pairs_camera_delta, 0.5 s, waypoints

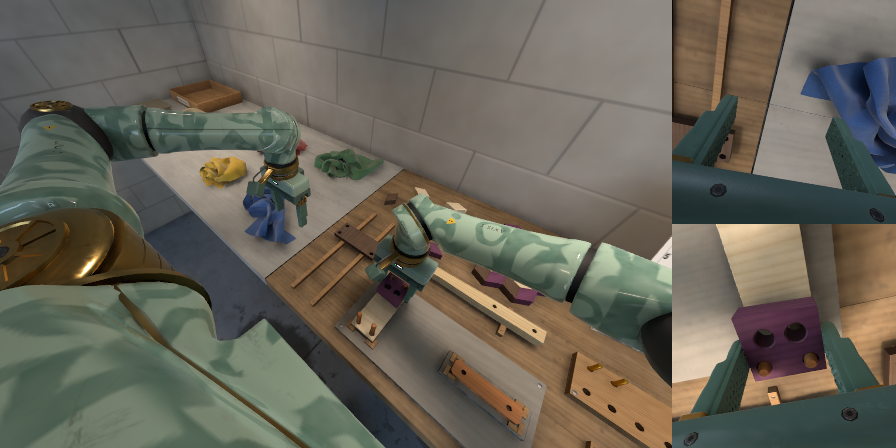R 134 141 542, -1 70 72, -74 -49 46, 58. L -113 -26 595, -1 70 72, -75 -47 45, 74. Base. Camera 554, 0 -69 -72

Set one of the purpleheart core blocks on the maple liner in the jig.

R: position x=+0 y=+11 z=+12 rotation rx=+0.1 ry=+0.0 rz=+0.0 grip=-10 | L: position x=+0 y=+0 z=+0
